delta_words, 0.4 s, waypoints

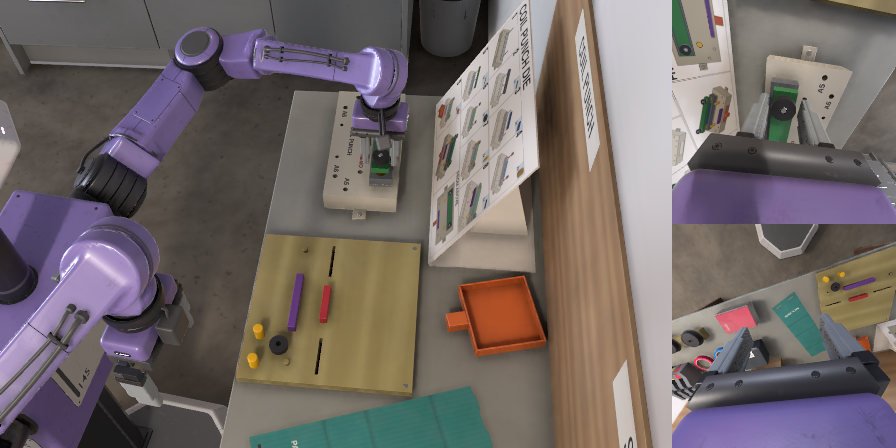R -250 794 389, 0 100 1, 23 -1 97, 94. L 25 1050 919, 0 100 0, -99 0 16, 42. Base. Camera 1148, -5 81 59, 100 6 0

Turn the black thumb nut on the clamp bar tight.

R right 0 L right 0 close 41 B500500500
